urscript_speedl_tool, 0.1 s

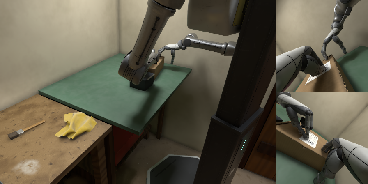R 212 469 1298, -24 96 12, -86 -27 44, 95, tips 10 -4 134, 25 107 135, 6 107 135, -11 107 132. L 112 454 1225, 21 78 58, -27 62 -73, 0, tips 19 -51 133, 17 -60 137, 7 -48 70, -11 -46 63. Base. Camera 1350, 1 50 87, 100 -3 0

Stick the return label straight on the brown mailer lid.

speedl(in_tool([0.000, 0.000, 0.000, 0.00, 0.00, 0.00]), a=5) # right
rq_move(29) # right
set_thumb([0.000, 0.000, 0.000]) # right
set_index([0.000, 0.000, 0.000]) # right
set_middle([0.000, 0.000, 0.000]) # right
set_ring([0.000, 0.000, 0.000]) # right
speedl(in_tool([-0.049, -0.007, 0.004, 0.00, 0.00, 0.00]), a=5) # left
rq_move(255) # left
set_thumb([-0.010, -0.001, 0.000]) # left
set_index([-0.010, 0.000, 0.000]) # left
set_middle([0.000, 0.000, 0.000]) # left
set_ring([0.000, 0.000, 0.000]) # left
set_base([0.000, 0.000, 0.00])
